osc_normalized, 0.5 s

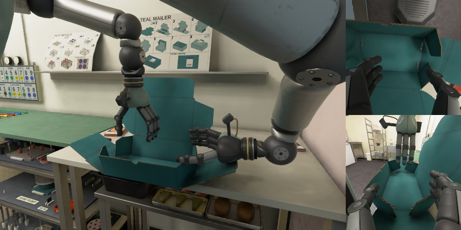R 469 -284 97, 0 99 -12, 99 2 16, 112, tips 0 -64 146, 23 65 147, 0 66 147, -23 69 146. L 468 -108 121, 0 -1 -100, -3 100 -1, 97, tips 0 60 145, 23 -55 147, 0 -55 147, -23 -55 146. Base. Camera -68 -441 315, 91 35 -21, 36 -93 0

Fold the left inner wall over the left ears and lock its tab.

[0.001, 0.004, 0.000, 0.000, 0.000, 0.000, -0.84, 0.000, -0.007, -0.002, 0.000, 0.000, 0.000, 0.000, 0.000, 0.000, 0.000, 0.000, 0.000, -0.132, 0.618, 0.164, -0.376, -0.016, 0.001, 0.00, 0.000, -0.077, -0.004, 0.000, 0.103, -0.001, 0.000, 0.103, -0.001, 0.000, 0.090, -0.001, 0.000, 0.000, 0.000]
